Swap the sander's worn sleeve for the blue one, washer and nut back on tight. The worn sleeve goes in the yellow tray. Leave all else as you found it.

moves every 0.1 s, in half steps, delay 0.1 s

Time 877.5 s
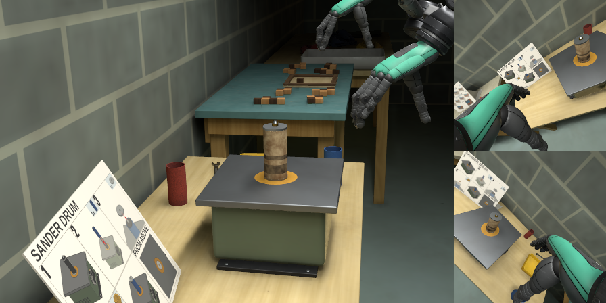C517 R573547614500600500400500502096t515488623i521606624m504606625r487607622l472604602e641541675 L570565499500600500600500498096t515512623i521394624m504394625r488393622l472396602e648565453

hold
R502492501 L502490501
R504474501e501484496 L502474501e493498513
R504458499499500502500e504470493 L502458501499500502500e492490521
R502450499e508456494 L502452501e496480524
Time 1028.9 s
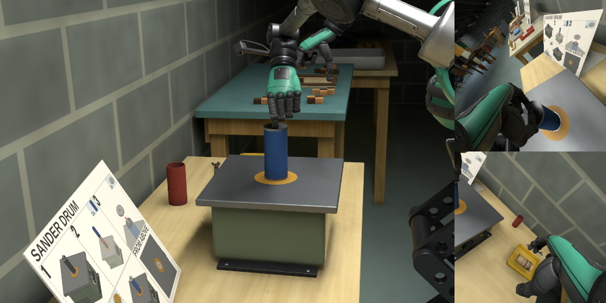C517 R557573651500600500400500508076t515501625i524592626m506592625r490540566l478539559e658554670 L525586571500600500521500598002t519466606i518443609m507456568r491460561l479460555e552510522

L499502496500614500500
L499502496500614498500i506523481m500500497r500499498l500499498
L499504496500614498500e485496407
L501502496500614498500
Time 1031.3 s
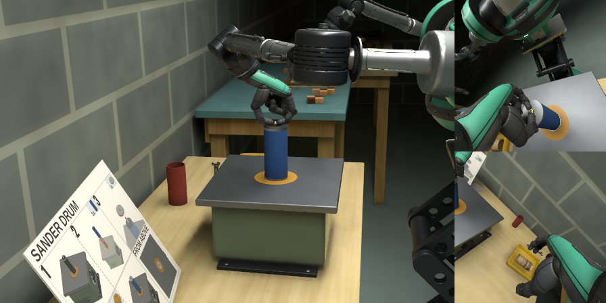C517 R557573651500600500400500508076t515501625i524592626m506592625r490540566l478539559e658554670 L524586572500600501401500489002t519466607i518443609m507455563r490457556l478458551e539537498

L503500497498540500500
hold
L501500498500502500500
hold
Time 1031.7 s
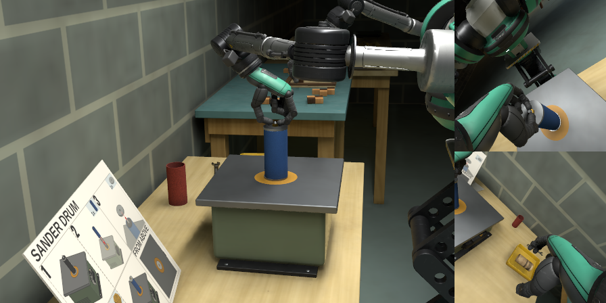C517 R557573651500600500400500508076t515501625i524592626m506592625r490540566l478539559e658554670 L524586572500600500401500516002t519466607i518443609m507455563r490457556l478458551e540537508

hold
Lt500484491i504517488
Lt500496498i501505498
Lt500501500i500499500
Lt500502500i500498500
Lt500502500i500497500
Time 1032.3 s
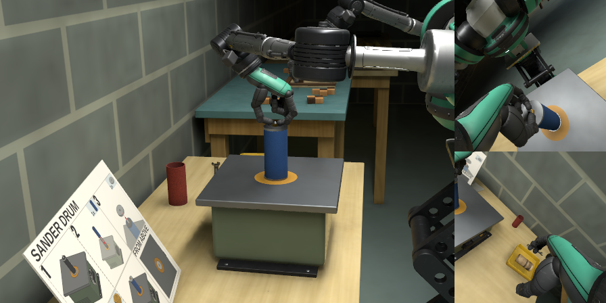C517 R557573651500600500400500508076t515501625i524592626m506592625r490540566l478539559e658554670 L525586572500600500401500516003t519466607i518443609m507455563r490457556l478458551e540537508

Lt500503500i499497500
Lt500507500i499493499m500501503r500501502l500501502
Lt499506500i499492499m500500506r500504503l500502504
Lt499503500m500500506r500501505l500501503
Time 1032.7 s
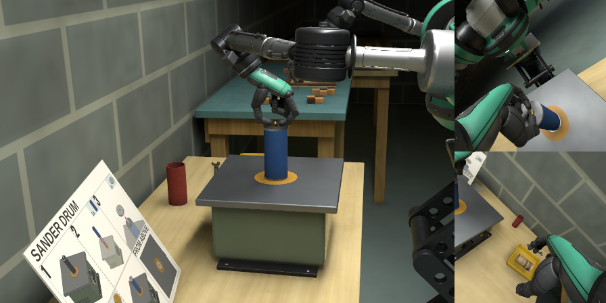C517 R557573651500600500400500508076t515501625i524592626m506592625r490540566l478539559e658554670 L525586572500600500401500516008t519470607i518439609m507455563r490457556l478458552e540537508

Li500498499m499500506r500501503l501502503
Lm499501505r500499505l501502503
Lm500501504r500501505
Lm500500503l500500502
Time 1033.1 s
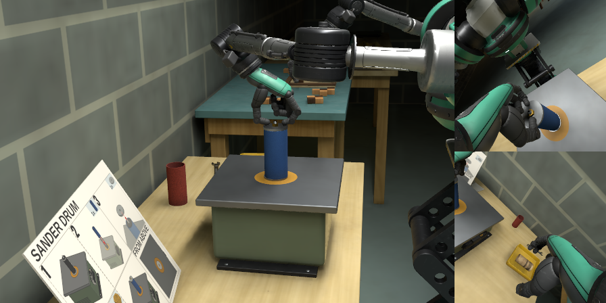C517 R557573651500600500400500508076t515501625i524592626m506592625r490540566l478539559e658554670 L525586572500600500401500516014t518473607i517433608m506456572r490459562l479462557e540537508

Lr500500502
Lr500500502l500500501
Lr500500501l501500502
Rt500499500i499502500m500498500
Rt500496500i497506500m499482495
Rt500491499i494510499m499461479
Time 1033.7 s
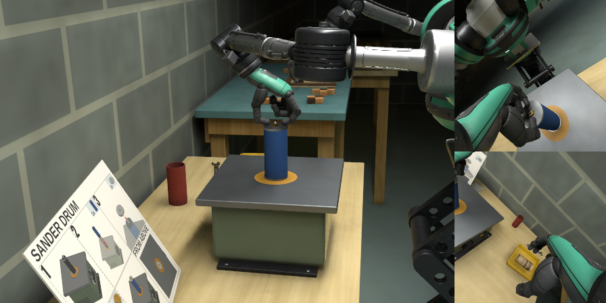C517 R557573651500600500400500508076t515501625i523593626m506591625r490540566l478539559e658554670 L525586572500600500401500516014t518473607i517433608m506456574r490460566l479462559e540537508

Rt500489498i493511498m500458461
Rt500490498i494508498m501470460
Ri497504499m501488474
hold
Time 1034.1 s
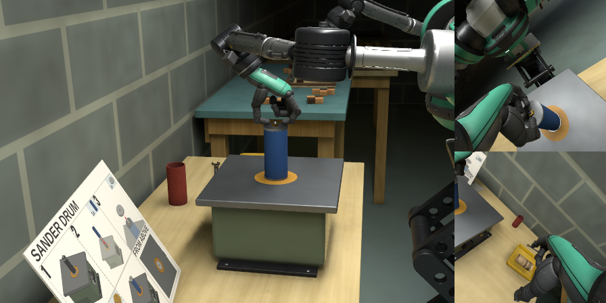C517 R557573651500600500400500508070t515490623i516605624m505547589r490540566l478539559e658554670 L525586572500600500401500516014t518473607i517433608m506456574r490460566l479461560e540537508

Rm500499494
Rm500500495
R498500500t500512502i499495502 L500496500
R495500503t500516501i499489502 L500490500
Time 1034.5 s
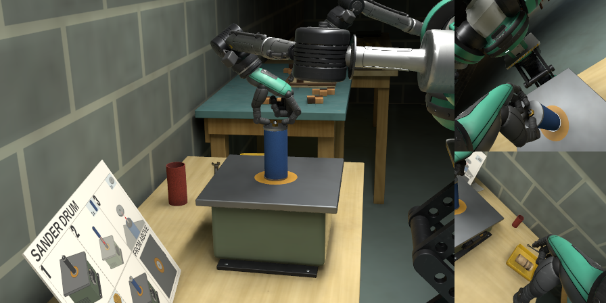C517 R557573651500600500400500508072t515488623i516606624m506543576r490540566l478539559e658554670 L525586572500600500401500516014t518473607i517433608m506456574r490460566l479461560e540537508

R490498509t501517497i500489502 L500480500
R488498509t500513490i500488498 L500468500e502480501
R486498512t501513484i500490493 L500466500
R482500517i500490488 L502472500
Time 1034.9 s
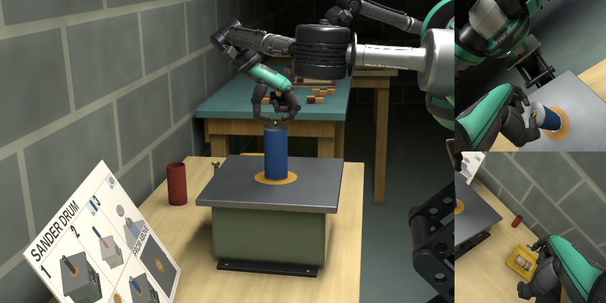C517 R555573652500600500400500508046t515507620i515593626m506544574r490540566l478539559e657552671 L525583572500600500401500516014t518473607i517433608m506456574r490460566l479461560e540535508

R475500523500498500500t501511491i501489484 L502484500500478500500
R467500527t501511496i501490488 L500494500498438500500
R462498530t501507499i502490494 L496500499500404500500e490498412
R460498531i501490499 L497500497500392500500
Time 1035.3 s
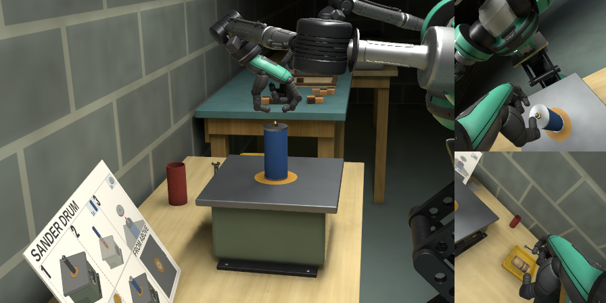C517 R551573657500600500400500507025t516520607i516577609m506544574r490540566l478539559e654547672 L525579572500600500400500499014t518473607i517433608m506456574r490460566l479461560e540534504

R461498532500498502500i501495500 L497498495500390500500e505486387
R461498534i500495500 L499498496500390500500
R460500537500498502500i500498500 L500496492502410500500
R459500535t500503500 L500496482504446499500
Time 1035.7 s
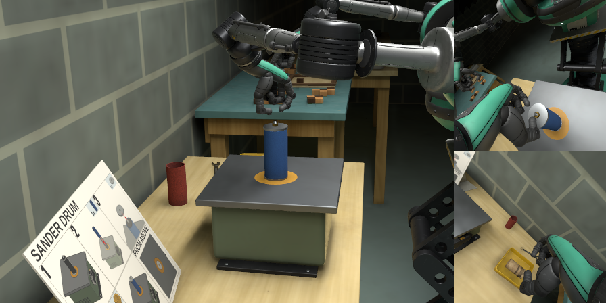C517 R542573663500600500400500506018t517524607i517569608m506543574r490540566l478539559e649539673 L524579571500600499428499431014t518473607i517433608m506456574r490460566l479461560e540532484

R459500535500498500500t500501499i501498499 L492492459507472496500e517494438
R457498535t500507497i501492497m500500498r500500498l501501499 L485486434509476494500
R459498535t500501499i500498499m500500499r500500501l501500500 L482480410511470493500
R461500532500498502500t500505499i500496499m500500498r500500499l500500499 L482478393510466491500
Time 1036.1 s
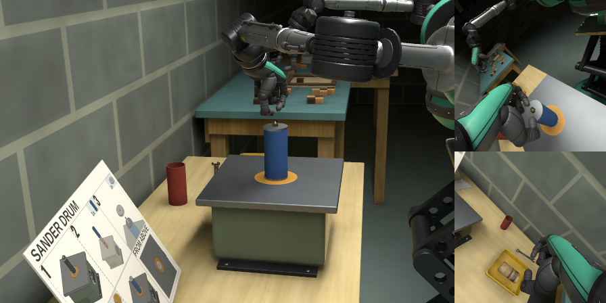C517 R534573671500600500400500504013t517526606i518565607m506543574r490540565l479539559e642530673 L522577564502600503451503413014t518473607i517433608m506456574r490460566l479461560e544530469

R461498532t500499501i499504501m500500501r500500501l500500501e459480494 L480476386510464491500
R459498533t500499501i499504501e455482493 L478476386510464489500e567510405
R459500535e454482491 L478478388510462489500e572510416
R458498537502498500500e452484489 L476474388510462489500e574510424
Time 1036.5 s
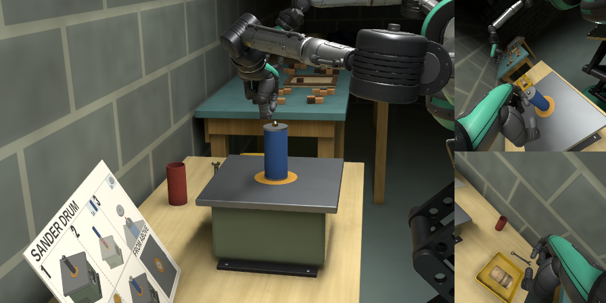C517 R525573678500600500400500503012t517528606i517566607m506543574r490540566l479539559e631523671 L518572540507599513478514403014t518473607i517433608m506456574r490460566l479461560e559534443

R461500534 L480476387510464489500
R462498530500498502500 L478476386510464489500
R466498527 L480478387510464489500
R469500526500498502500 L478476388510462489500
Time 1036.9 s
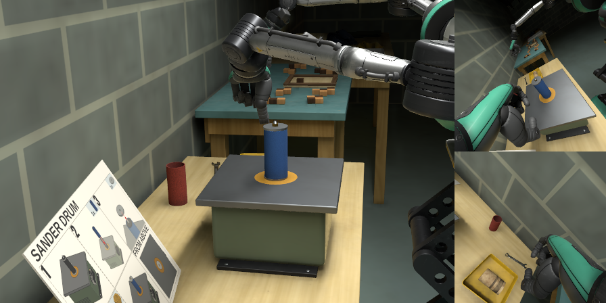C517 R518573684500600500400500502013t517527606i517567607m506543574r490540566l479539560e624522669 L514568520509597521501521402014t518473607i517433608m506456574r490460566l479461560e570537433

R476500520 L479478392508464490500
R484500516 L481478400508466492500
R488498511 L486482419506474492500
R490498509 L490486443505482495500
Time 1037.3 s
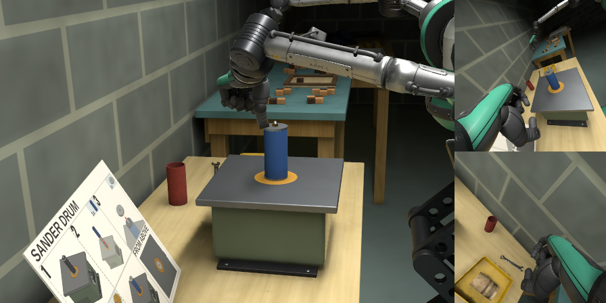C517 R513573689500600500400500501013t517527606i517567607m506543574r490540566l479539560e617522668 L510563498509595530528527408014t518473607i517433608m506456574r490460566l479461560e583540426

R491500506 L494494468501490498500
L497498486
hold
L500498502500500500500
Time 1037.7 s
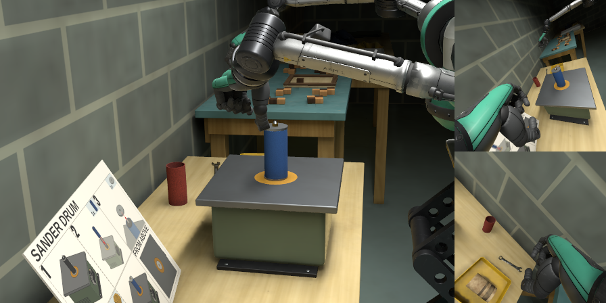C517 R511573690500600500400500501013t517527606i517567607m506543574r490540566l479539560e615522667 L508562490508594533537528411014t518473607i517433608m506456574r490460566l479461560e587541425

hold
hold
hold
R500504500 L500504500
R500514502e498510500 L500514500e498510500
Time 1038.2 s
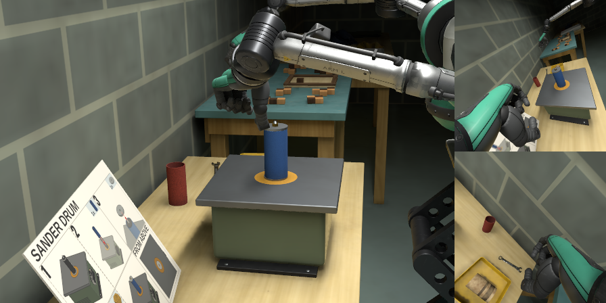C517 R511573690499600500400499501013t517527606i517567607m506543574r490540566l479539560e615522667 L508562490508594533537528411014t518473607i517433608m506456574r490460566l479461560e587541425

R500528502500500498500e497524503 L500526500500500498500e496526501
R500542500e498542507 L498540500e496542501
R498552500e500550508 L496548501e496548501
R498560500e500550508 L496558501e500546498
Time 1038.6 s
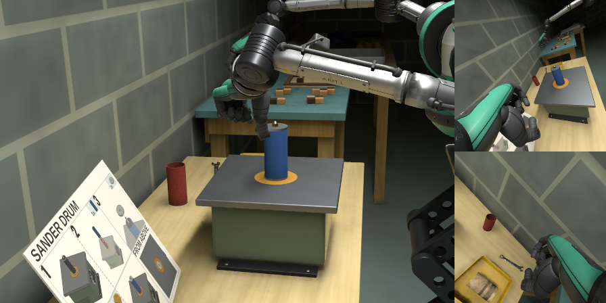C517 R511578690500600500400500501013t517527606i517567607m506543574r490540566l479539560e615527668 L508567490509594533537527411014t518473607i517433608m506456574r490460566l479461560e586545425

R498550500e500544508 L500550500e500542500
R500540500e500540506 L502540500e500538500
R502534500e500540506 L502534500e498536500
R502536500500500498500e500540506 L500538500e498534500
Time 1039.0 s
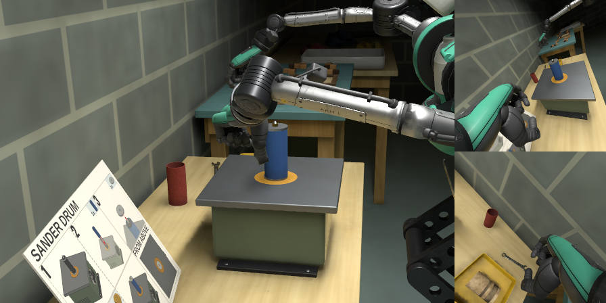C517 R510589690500600500400500501013t517527606i517567607m506543574r490540566l479539560e615536669 L508577491509594533537527411014t518473607i517433608m506456574r490460566l479461560e586554424

R500534500e500540506 L500536500500500498500e498532500
R498532500e500536506 L498530500e497532503
R500532500e501536506 L500530500e499532502
R500530500e501536506 L500530500e500532500
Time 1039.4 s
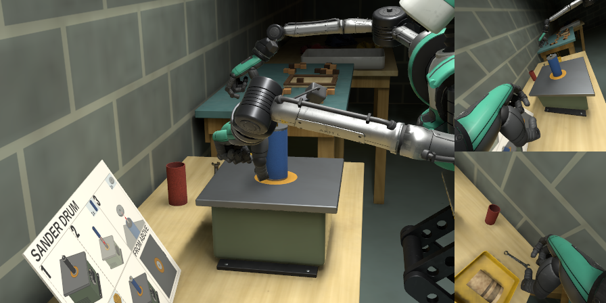C517 R510596690501600500400501501013t517527606i517567607m506543574r490540566l479539560e615544671 L508584491510594533537527411014t518473607i517433608m506456574r490460566l479461560e586561424

R502530500e501538506 L502532500e500530500
R500532500e501542506 L500532500e500532500
R500542500e502550508 L500542500e500538502
R500546500e502556510 L500546500e500544502
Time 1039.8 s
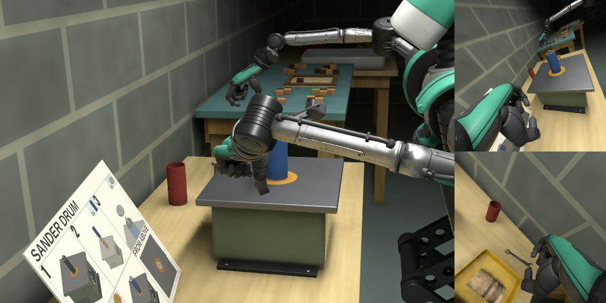C517 R511603690501600500400501501013t517527606i517567607m506543574r490540566l479539560e615551672 L508591491510594533537527411014t518473607i517433608m506456574r490460566l479461560e586567424

R500544500e502558510 L500542500e500544502
R502540500e502556510 L502540500e502540501
R502538500e502554508 L502540500e503536503
R502536500e504556509 L502538500e505538503
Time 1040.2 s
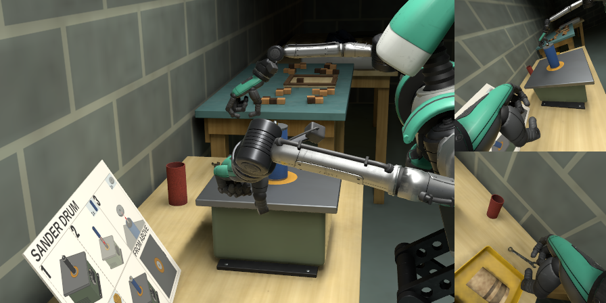C517 R510612690501600500400501501013t517527606i517567607m506543574r490540566l479539560e616563674 L507600490510594532537527411014t518473607i517433608m506456574r490460566l479461560e586576425

R502528500500500500500e504554507 L502532500500500500500e503538503
R502516500500500502500e506546507 L502518500502500501500e505534503
R504504499 L504506499
R502494500 L504496499500500502500
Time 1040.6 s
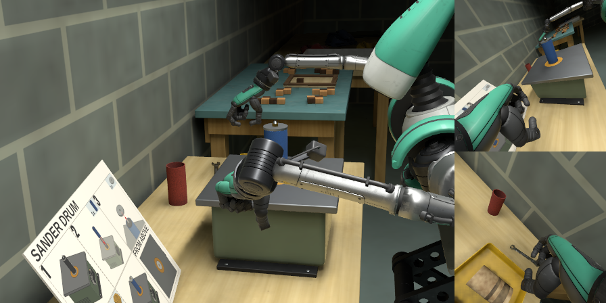C517 R511618690500600500400500501013t517527606i517567607m506543574r490540566l479539560e617574676 L508606491509594533537527411014t518473607i517433608m506456574r490460566l479461560e587583425

hold
R502504500
hold
hold
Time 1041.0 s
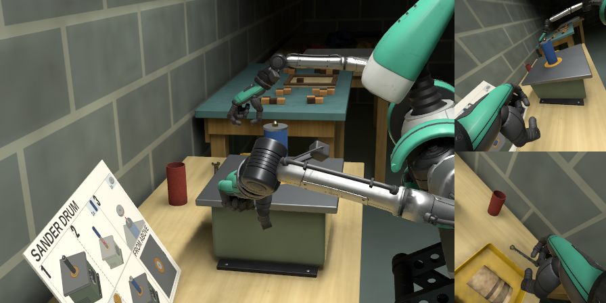C517 R511617690500600500400500501013t517527606i517567607m506543574r490540566l479539560e617574676 L508606490508594533537528411014t518473607i517433608m506456574r490460566l479461560e588583425

R493508506
R487514514
R473530525
R462544536
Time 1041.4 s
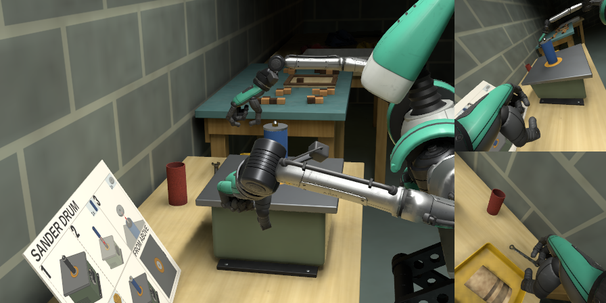C517 R510619691500600500400500501013t517527606i517567607m506543574r490540566l479539560e616574675 L508606490508594533537528411014t518473607i517433608m506456574r490460566l479461560e587583425

R450558548
R443564553
R441568554
R440570550500498502500
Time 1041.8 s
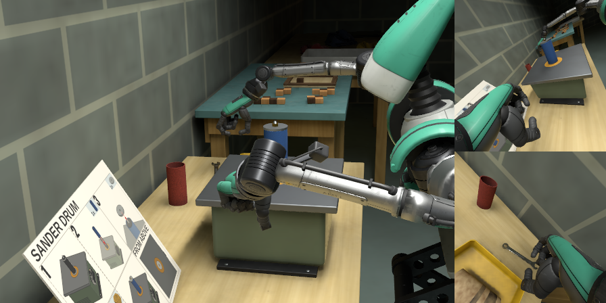C517 R501629700501600500400501501013t517527606i517567607m506543574r490540566l479539560e603575673 L508606490508594533537528411014t518473607i517433608m506456574r490460566l479461560e587583425

R445570534
R453566520
R467548508
R480530503
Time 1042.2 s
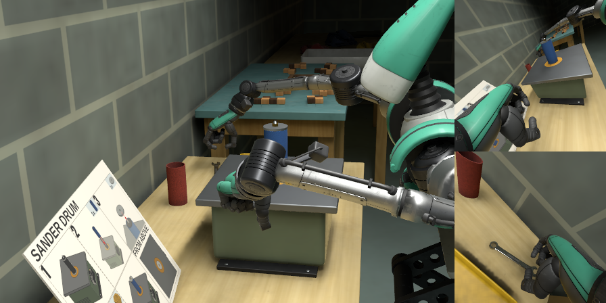C517 R490643708500600499400500500013t517527606i517567607m506543574r490540566l479539560e585585667 L508606490508594533537528411014t518473607i517433608m506456574r490460566l479461560e587583426

R490514500
hold
hold
hold
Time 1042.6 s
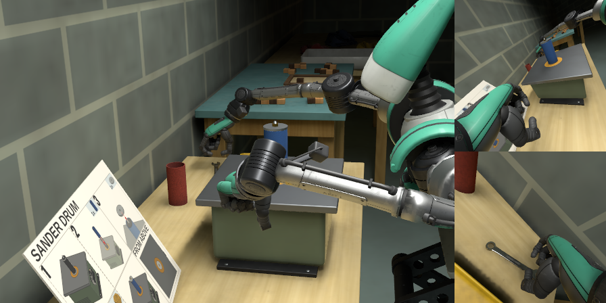C517 R487647708500600500400500501013t517527606i517567607m506543574r490540566l479539560e580588665 L508606490508594533537528411014t518473607i517433608m506456574r490460566l479461560e587583425

R499508496
R496518491
R494532485
R491540482
R495538487500498500500
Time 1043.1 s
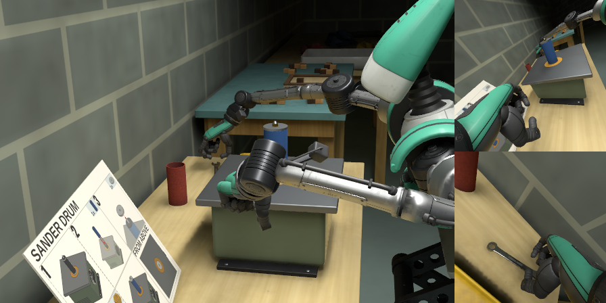C517 R486650707500600500400500501013t517527606i517567607m506543574r490540566l479539560e580589665 L508606490508594533537528411014t518473607i517433608m506456574r490460566l479461560e587583425

R496530493
R500524498
R500522498
R501520498
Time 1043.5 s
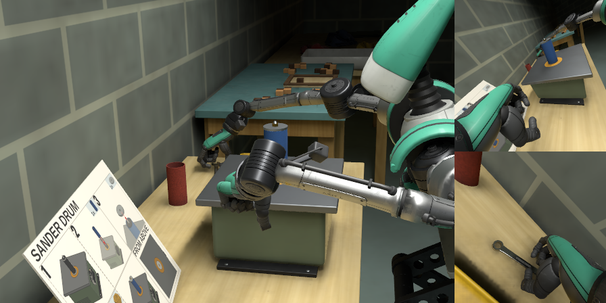C517 R485657705500600500400500500013t517527606i517567607m506543574r490540566l479539560e579592664 L508606490508594533537528411014t518473607i517433608m506456574r490460566l479461560e587583425

R500518500
R500510500
Ri500500501
hold
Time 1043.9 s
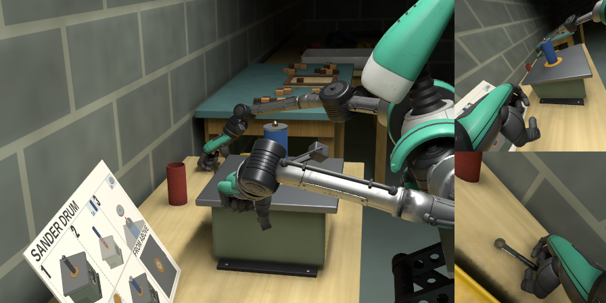C517 R485659705500600500400500500013t517527606i517567607m506543574r490540566l479539560e578594664 L508606490508594533537528411014t518473607i517433608m506456574r490460566l479461560e587583425

hold
Rt500505500i500496501
hold
hold
Rt501502500i501496501
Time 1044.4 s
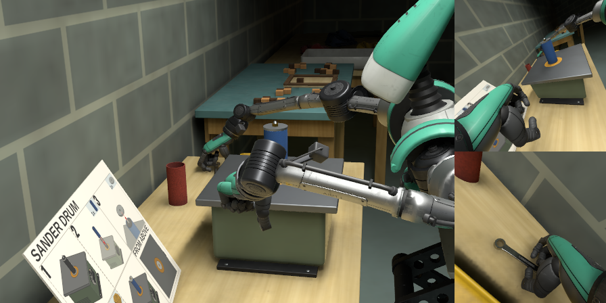C517 R485659705499600500400499500009t517530606i518565607m506543574r490540566l479539560e578594664 L508606490508594533537528411014t518473607i517433608m506456574r490460566l479461560e587583425

hold
Rt500501500i500496501
Rt500502501i500496501 L500500500
Rt500503500
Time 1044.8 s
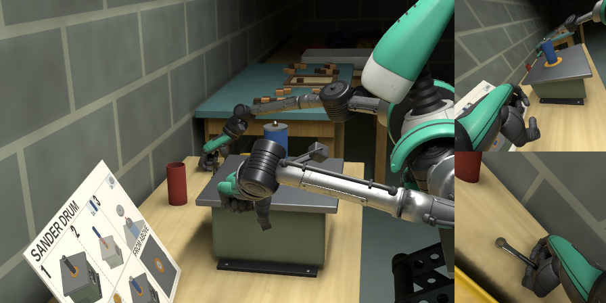C517 R485659705499600500400499500005t517532606i518561607m506543574r490540566l479539560e578594664 L508606490508594533537528411014t518473607i517433608m506456574r490460566l479461560e587583425

Rt500503500i500496501
Rt500498500i500495501
Rt500500499i500498499
Rt501503498i501497498m500500498r500500498l500500498
Rm500500497r500500497
Rt500504499m500500497l500500497
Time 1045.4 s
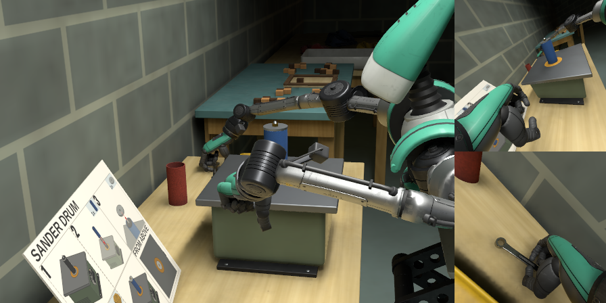C517 R485659705499600500400499500002t517533606i518558607m506543573r490540565l479539559e578594664 L508606490508594533537528411014t518473607i517433608m506456574r490460566l479461560e587583425

Ri500497500m500500497r500500497
Rm500500497l500501498
Rr500501498l500501498
Rt501503499l501499499
